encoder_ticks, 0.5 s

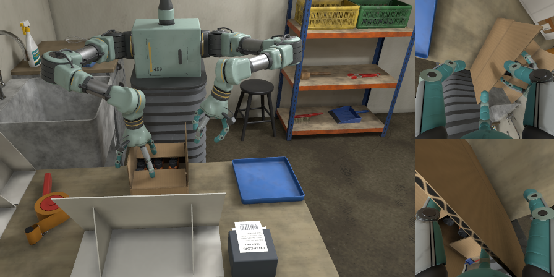R joints 97 26 -107 98 -110 85 16, 506 -92 962, 1 6 -100, -87 -49 -4, 142, tips 0 -82 147, 71 41 146, -68 40 148. L joints 103 39 -99 100 -95 84 4, 504 123 1065, 0 -34 -94, 87 -47 17, 79, tips 0 47 146, 41 -24 146, -42 -24 147. Torso joints 410. Base. Camera 1539 58 1695, -85 7 -53, 7 100 0
3154,2346,827,3161,801,3016,2226,142,0,-82,147,71,41,146,-68,40,148,3216,2497,925,3191,969,3003,2092,79,0,47,146,41,-24,146,-42,-24,147,410,0,0,2048

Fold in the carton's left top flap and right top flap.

3153,2341,824,3159,801,3019,2226,142,0,-81,147,71,41,146,-69,42,147,3212,2504,928,3192,973,3000,2087,80,0,47,146,41,-24,146,-42,-24,147,410,0,0,2048
